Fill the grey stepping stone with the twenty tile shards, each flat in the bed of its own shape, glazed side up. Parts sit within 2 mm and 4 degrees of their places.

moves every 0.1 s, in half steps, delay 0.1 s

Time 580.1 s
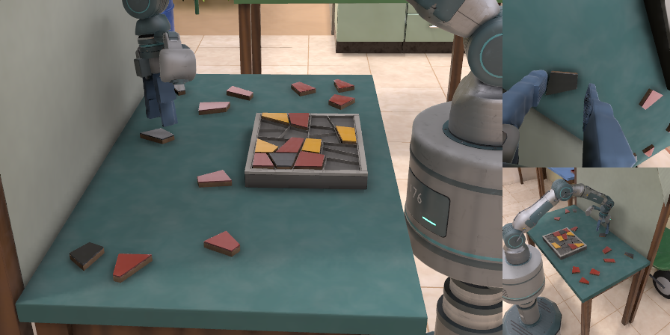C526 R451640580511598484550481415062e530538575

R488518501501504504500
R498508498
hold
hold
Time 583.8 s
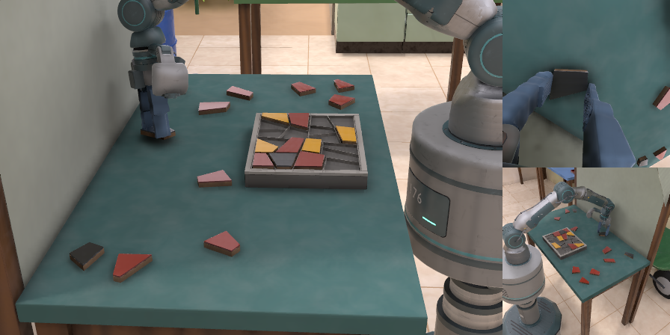C526 R451642580510598484554482418054e530537575

R574444511500450500500
R595452515502434498500
R616466518502418498500
R631480521500406498500
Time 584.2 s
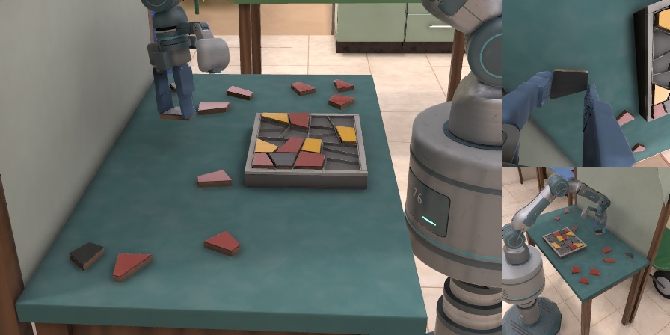C526 R469633583515598491584483449054e542523573

R638490522500400498500
R640494523502400498500
R638498524502400498500
R638498524502398498500
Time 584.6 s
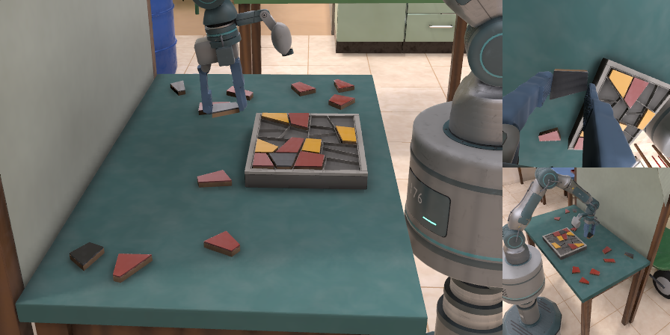C526 R498632588517598503597483518054e558508571

R638496524502400500500
R634496523502402500500
R623498519502410498500
R606502516502422498500
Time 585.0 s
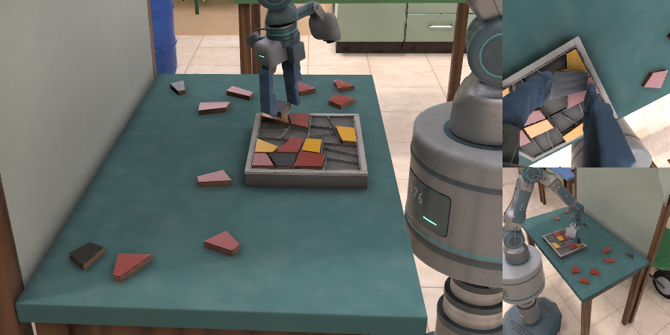C526 R524632592511598514563482576054e578498569

R580506512500440500500
R559512508500456500500
R534512505502476498500
R517510503502490498500
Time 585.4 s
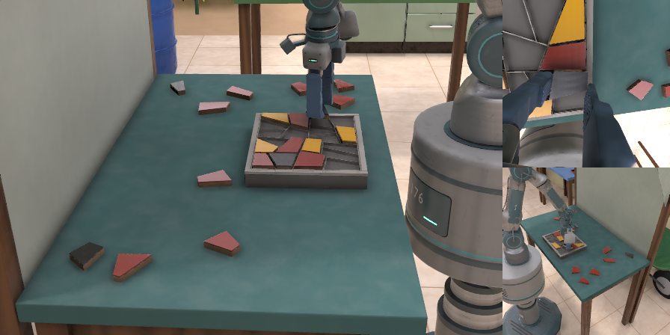C526 R537635595506598517534482592054e587495568

R506504499500496500500
R504500499
hold
hold
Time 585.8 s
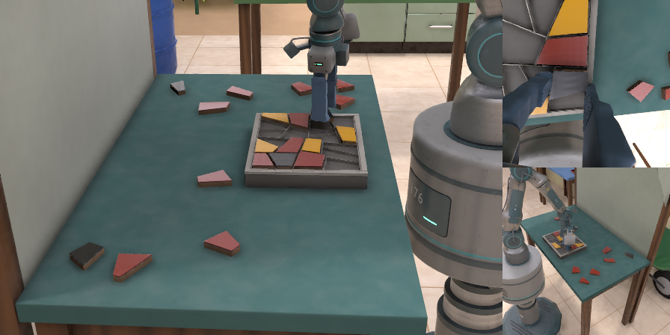C526 R538636595506598517532482593054e587495568

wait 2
R502500500
R502504500
R502508500500498500500
R503510497
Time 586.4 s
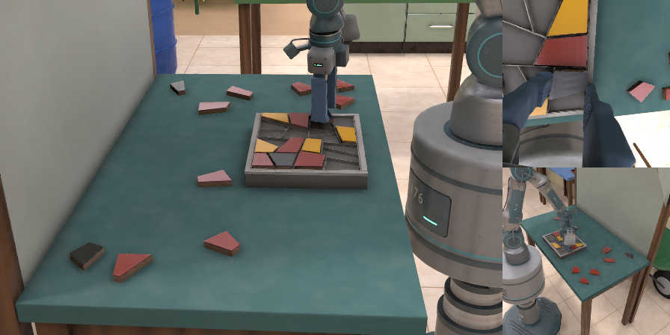C526 R538637595506598517532482593054e585495568

R503508497
R502506500
R502504500
R502502500
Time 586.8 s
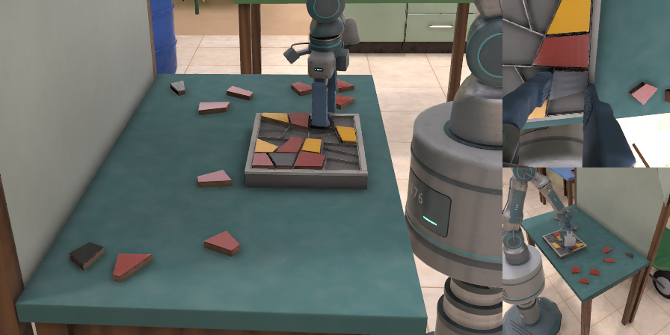C526 R538639595506598517531482593054e583496569

R502500500
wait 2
R502498498500500500510
R502498498500500500505
hold
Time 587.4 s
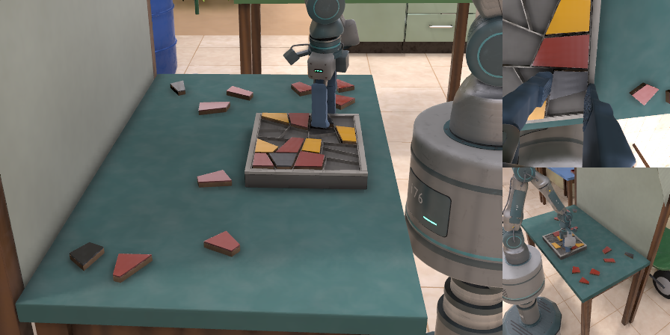C526 R537639595506598517531482593054e583496569

hold
hold
hold
R504490499
R502480498
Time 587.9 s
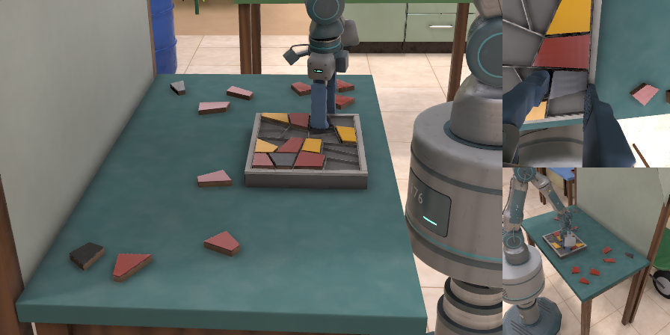C526 R537639595506598517531482593059e584496569

R498470490500502502500
R493468479500504500492
R486474462500508500500
R479484447500510500500
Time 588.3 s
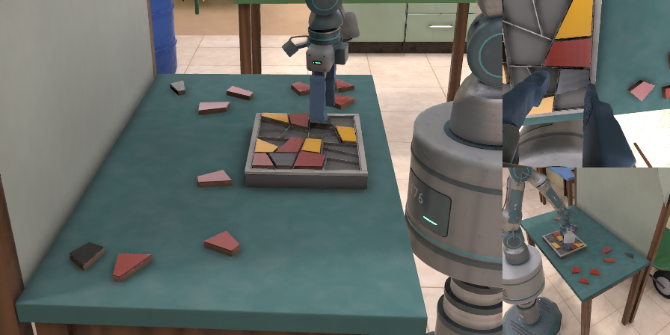C526 R536633591506598517534482592051e588495566

R470494427500514500500
R462498410500518500500
R455498393500520500500
R450498382500522500500
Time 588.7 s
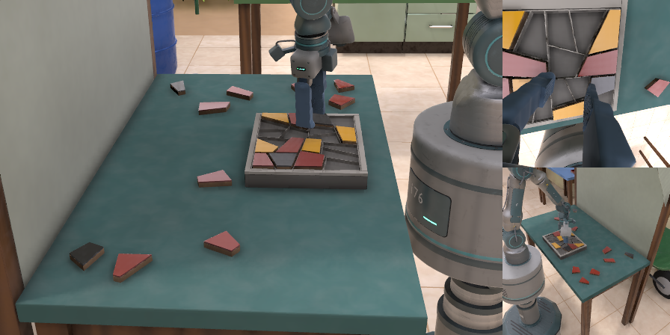C526 R528632573508598517545481587051e583496560

R447500374500524500500
R444500373498524500500
R444500371498526498500
R446498370498526498500
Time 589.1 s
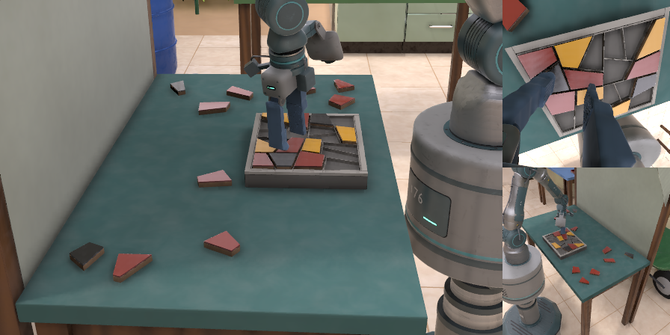C526 R516632547512598517560480578051e572501550

R444500371498526500500
R444498373496524501500
R444500373496524501500
R444500373498524500500
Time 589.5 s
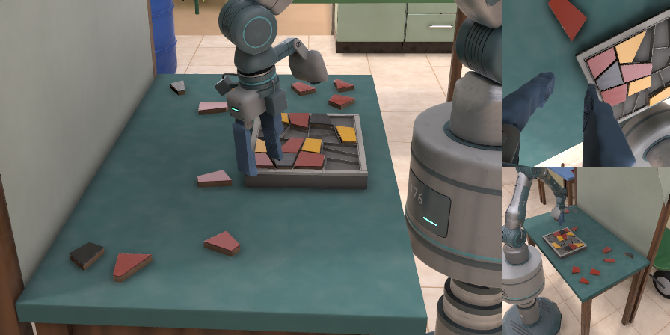C526 R504632520515598514572480566051e562508538

R446502379498524500500
R450504388498522500500
R457512405498520500500
R467524421498516500500
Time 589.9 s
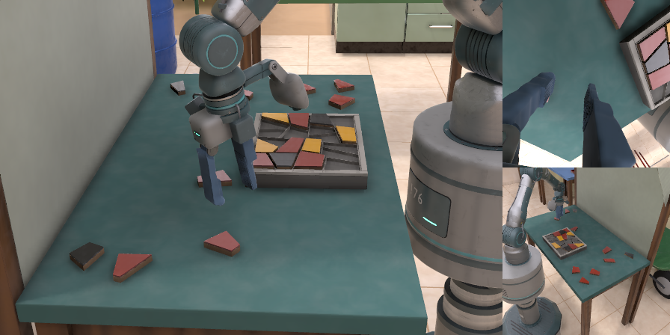C526 R494634496517598512582479553051e553519526

R475532442498512500500
R482534461497508503500
R488528480
R494518493498502500500
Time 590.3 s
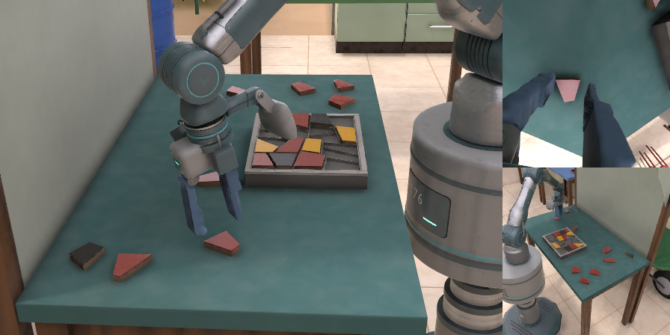C526 R490640487518598510585480548051e548526521

R500508498
hold
hold
hold
hold
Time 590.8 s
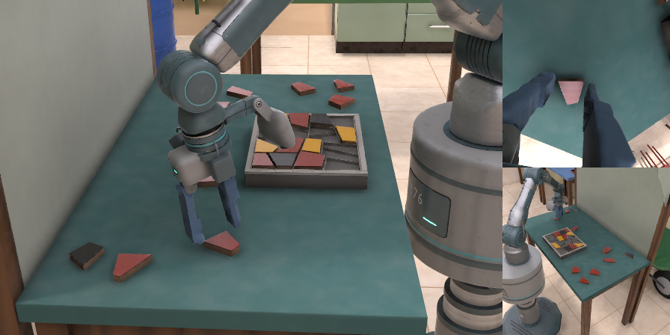C526 R489642486518598510585480548051e547527520

hold
R499498504
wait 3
R502498502
R504500499
R505504495
